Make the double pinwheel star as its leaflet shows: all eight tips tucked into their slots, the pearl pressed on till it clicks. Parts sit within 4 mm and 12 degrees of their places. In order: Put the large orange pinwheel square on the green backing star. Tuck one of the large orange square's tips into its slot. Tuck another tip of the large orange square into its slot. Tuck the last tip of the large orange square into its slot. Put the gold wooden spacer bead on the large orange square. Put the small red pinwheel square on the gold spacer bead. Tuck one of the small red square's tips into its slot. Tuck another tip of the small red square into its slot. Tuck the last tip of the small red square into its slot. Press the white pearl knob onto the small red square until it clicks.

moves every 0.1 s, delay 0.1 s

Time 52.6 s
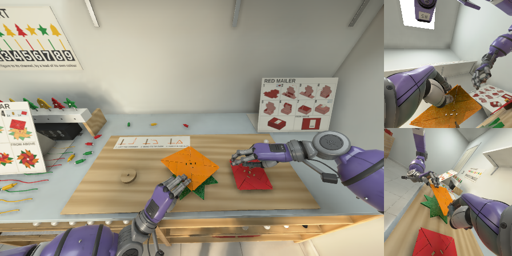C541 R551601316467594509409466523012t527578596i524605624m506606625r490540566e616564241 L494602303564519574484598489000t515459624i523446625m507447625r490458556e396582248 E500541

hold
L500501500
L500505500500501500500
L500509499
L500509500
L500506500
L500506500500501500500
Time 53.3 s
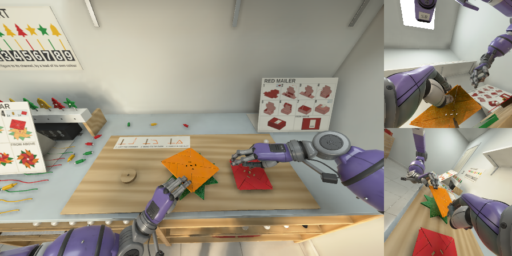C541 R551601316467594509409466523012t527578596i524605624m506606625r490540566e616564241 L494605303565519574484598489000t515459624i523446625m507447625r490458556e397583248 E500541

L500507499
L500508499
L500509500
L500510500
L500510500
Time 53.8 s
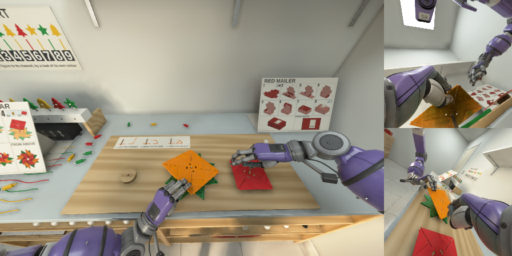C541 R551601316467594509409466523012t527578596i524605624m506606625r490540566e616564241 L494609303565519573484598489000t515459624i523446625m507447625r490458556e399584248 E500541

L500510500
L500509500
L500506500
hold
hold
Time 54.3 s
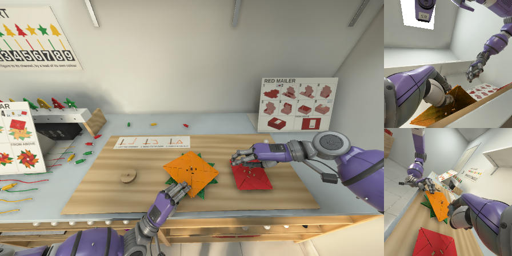C541 R551601316467594509409466523012t527578596i524605624m506606625r490540566e616564241 L494613303565519573484598490000t515459624i523446625m507447625r490458556e401586249 E500541

hold
L501501502493499504500t501492498i499504499m499504499e493494501
L502502504486499509500t499500500i500501500m500501500
L502502504484499511500t500501500i500499500m500499500
L502502503484499511500t500501500i500498500m500498500
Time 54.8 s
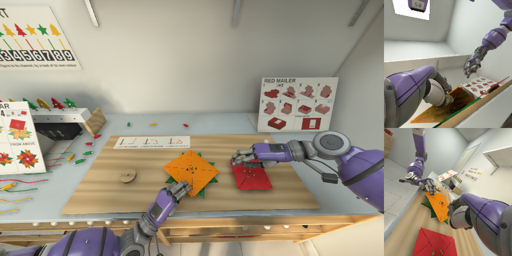C541 R551601315467594509409466523012t527578596i524605624m506606625r490540566e616564241 L495614304562533571476594477000t515461624i523446625m506447625r490458556e398584249 E500541

L501502501487499509500t500501500i500497500m500497500
L499501498490500506500t500502499i500496500m500497500
L494500493t500509499i500491500m500490500r500501504
L490498488498500501500t500514500i500486500m500486500r500501505
L488497485t500518500i500483500m500482500r500501505
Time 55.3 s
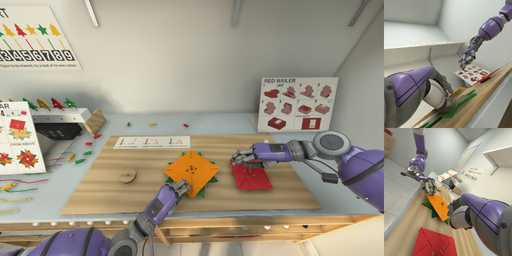C541 R551601315467594509409466523012t527578596i524605624m506606625r490540566e616564241 L493616302557553563465585460012t515466624i523439625m507439625r490458558e393579246 E500541

L487496485t500519500i500482500m500482500r500501506
L488491489500500500500t500519500i500482500m500482500r500501505
L490486493498499501500t500519500i500482500m500482500
L489487499495496502500t500518500i500483500m500482500
R499501500 L487492503493494503500t500518500i500483500m500482500
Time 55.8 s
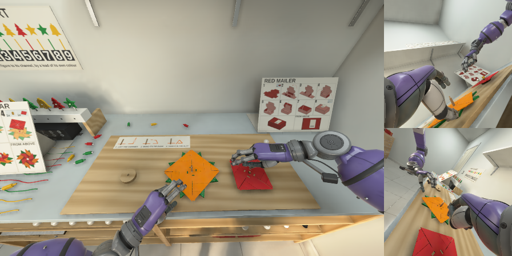C541 R551601315467594509409466523012t527578596i524605624m506606625r490540566e616564241 L487611296555555563465584458069t515495624i523411625m507411625r490460565e387573241 E500541

R492504500 L486495506492494504500t500515499i500487499m500486500
R484508500 L487497507491494504500i500492499
R477512499 L488499507491494504500
R472514499 L488499507491494504500
R469516499501499500500 L487500508491493504500
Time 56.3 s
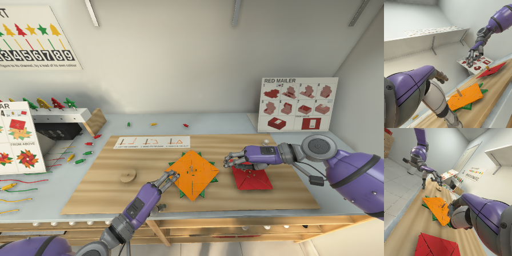C541 R543605315467594508409466523012t527578596i524605624m506606625r490540566e614567242 L480610299544568559465573441096t515512623i524394624m507394625r490460566e383567240 E500541

R468516500 L487499508491493504500
R468517499 L487500508491493504500
R470517499 L488500508491494504500
R472519499e487513507 L488500507491494504500
R475521500 L488499508491493505500
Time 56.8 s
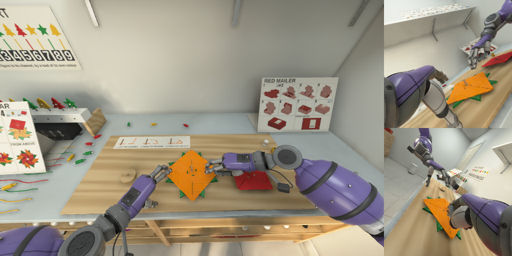C541 R526614315467594509409466522012t527578596i524605624m506606625r490540566e607577247 L473610303532580551468559426096t515512623i524394624m507394625r490460566e381562241 E500541

R484522500 L488500508491493505500
R493521499 L488500508491494504500
R499517499 L487500508491494504500
R500513500 L488499508491494504500
R500510500 L490500506493495503500
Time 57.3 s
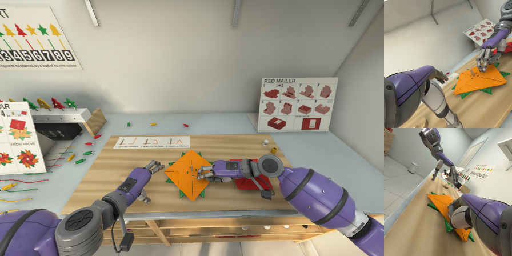C541 R521624315467594509409466522012t527578596i524605624m506606625r490540566e602582248 L465610307520590539474544414096t515512623i524394624m507394625r490460566e380558244 E500541

R500509500 L493500504495496503500
R500509500500500499500 L496500503497497502500
Rm500497501 L498500502498498501500
Le500498503
R500506499m500495502 L499500501
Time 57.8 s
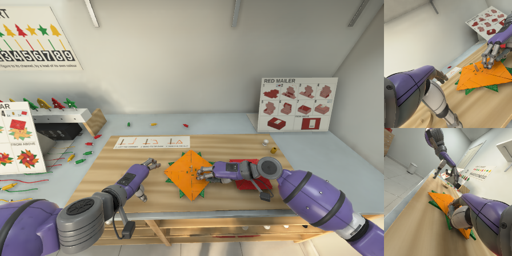C541 R520626315465593510410463522015t527578596i524607624m507610624r490540566e601584248 L462611309514593534477536410096t515512623i524394624m507394625r490460566e380557246 E500541

hold
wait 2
Lt503484502
Lt504474503
Lt505459502
Lt505459496
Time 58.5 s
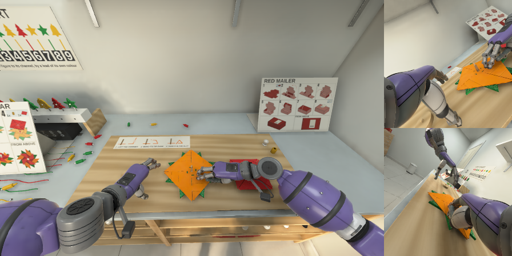C541 R521626315465593511410463522015t527578596i524607624m507610624r490540566e601584247 L462610309514593534477536410090t517499625i524394624m507394625r490460566e380556246 E500541

Ri500499501 Lt505457488
Rm499494502 Lt505459480
Lt505465477
Lt504474480
Rm500494501
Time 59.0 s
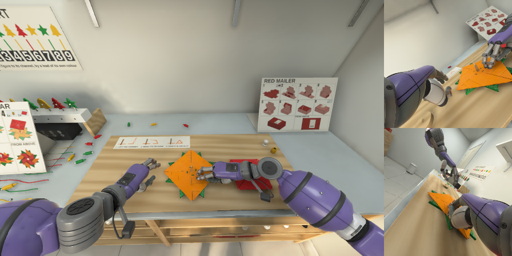C541 R521626315465593511410463522015t527578596i524607624m506610624r490540566e601584247 L462610309514593534477536410027t525436608i524394624m507394625r490460566e380556246 E500541

hold
hold
Ri499500500 L500511501500500501500
Ri500501500 L500523501500499503500
L500528501500498504500
